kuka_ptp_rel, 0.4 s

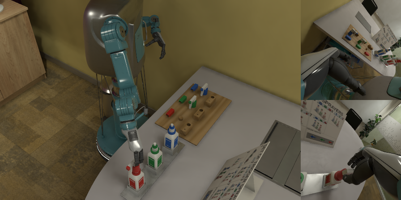R joints 26 26 71 100 -5 -94 -14, 247 -716 243, 0 -1 -100, 43 -90 1, 34, tips 15 22 124, 21 71 125, 4 72 125. L joints -35 12 15 134 76 -82 35, 190 132 183, -32 -92 -22, -80 14 58, 96, tips 15 12 123, 21 -106 124, 4 -106 125. Torso joints 367. Base. Camera 428 -1448 1281, -12 71 -69, 99 16 -1

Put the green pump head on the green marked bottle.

R: PTP_REL {A1 0.37, A2 -10.59, A3 -8.20, A4 14.12, A5 -3.67, A6 -5.86, A7 2.70}
R: GRIP(34.0)
L: PTP_REL {A1 -0.01, A2 -0.02, A3 -0.04, A4 -0.02, A5 -0.05, A6 0.02, A7 -0.03}
